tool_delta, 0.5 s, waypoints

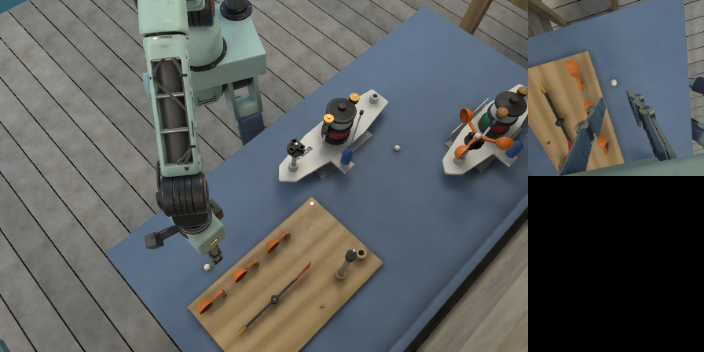R -120 894 298, 1 100 1, -68 -1 73, 44. Base. Camera 1004, 0 88 47, 100 0 0

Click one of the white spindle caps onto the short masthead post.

R512494557501501500500 B500500500
